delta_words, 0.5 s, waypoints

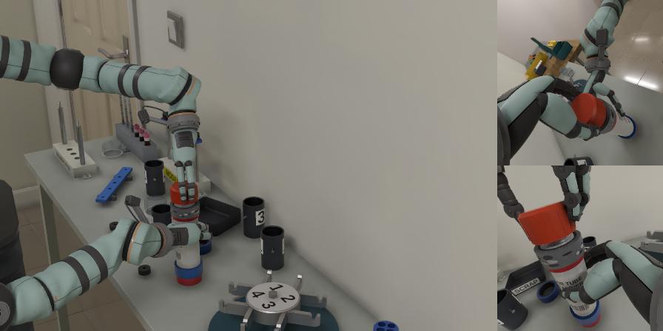R -143 776 1400, -7 50 86, 100 0 8, 41, tips 14 13 104, 20 66 105, 3 66 105. L -143 680 1408, 0 100 1, -21 -1 98, 51, tips 13 -9 105, 18 -73 106, 3 -73 106. Base. Camera 1712, -1 41 91, 100 2 0

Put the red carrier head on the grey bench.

R down 2 tipaway 0 close 15t503542483i497472492m500484495 L left 2 up 1 near 1 ccw 62 close 21t504457485i499528494m500517496 B500500500
